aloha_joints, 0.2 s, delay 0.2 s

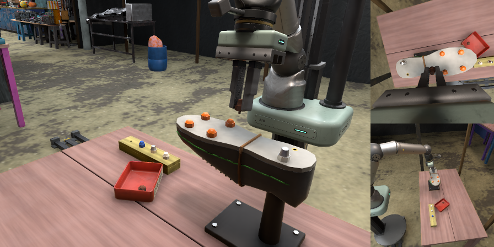R joints 12 27 36 87 -20 57 -145, 615 140 262, 24 6 -97, -10 -99 -9, 15. Torso joints 450. Base. Camera 1050 372 430, -71 -59 -40, -64 77 2
[0.208, 0.478, 0.627, 1.525, -0.355, 0.990, -2.534, 0.14, 0.450, 0.000, 0.000, 0.000]

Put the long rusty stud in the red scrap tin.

[0.370, 0.393, 0.564, 1.669, -0.328, 0.767, -2.494, 0.00, 0.450, 0.000, 0.000, 0.000]
